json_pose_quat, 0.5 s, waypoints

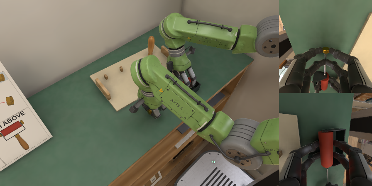R 408 40 25, -37 -1 -93, -93 3 37, 31, tips 18 -21 145, 18 26 147, -18 26 147, -18 -21 145. L 405 207 30, 3 -21 -98, 100 0 3, 14, tips 18 15 146, 18 -14 146, -18 -5 145, -18 6 145. Base. Camera 118 552 712, 44 -41 -80, -67 -74 1
{"right": {"position": [0.408, 0.040, 0.025], "rotation": [0.138, 0.686, -0.703, -0.128], "gripper": 0.031, "thumb": [0.018, -0.021, 0.145], "index": [0.018, 0.026, 0.147], "middle": [-0.018, 0.026, 0.147], "ring": [-0.018, -0.021, 0.145]}, "left": {"position": [0.405, 0.207, 0.030], "rotation": [0.086, 0.705, 0.701, -0.065], "gripper": 0.014, "thumb": [0.018, 0.015, 0.146], "index": [0.018, -0.014, 0.146], "middle": [-0.018, -0.005, 0.145], "ring": [-0.018, 0.006, 0.145]}, "base": [0.000, 0.000, 0.000]}

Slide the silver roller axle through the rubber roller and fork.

{"right": {"position": [0.409, 0.040, 0.025], "rotation": [0.137, 0.686, -0.703, -0.128], "gripper": 0.016, "thumb": [0.018, -0.004, 0.139], "index": [0.016, -0.003, 0.136], "middle": [-0.020, -0.004, 0.135], "ring": [-0.020, 0.006, 0.133]}, "left": {"position": [0.405, 0.195, 0.028], "rotation": [0.090, 0.708, 0.697, -0.068], "gripper": 0.000, "thumb": [0.018, 0.003, 0.140], "index": [0.018, 0.005, 0.137], "middle": [-0.018, 0.010, 0.137], "ring": [-0.018, -0.010, 0.137]}}
